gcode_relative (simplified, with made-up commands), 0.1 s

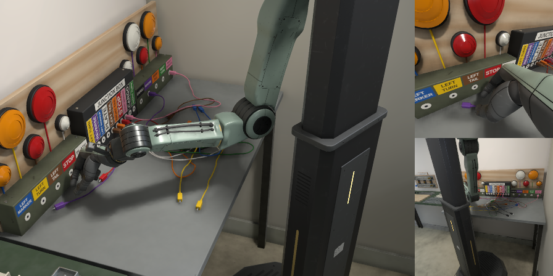R 362 517 59, 15 56 -82, 96 -27 0, 9, tips 20 36 149, 21 77 150, 8 52 89, -13 49 80. Base. Camera -670 940 880, 63 -56 -54, -67 -74 -1

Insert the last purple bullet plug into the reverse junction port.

G91 G1 X0.8 Y11.0 Z-4.3 A0.0 B0.0 C-0.5 S5.8
M100 (thumb) -0.9 -7.2 1.8
M100 (index) 0.1 7.3 1.8
M100 (middle) 0.0 0.0 3.0
M100 (ring) 0.0 -1.0 2.0
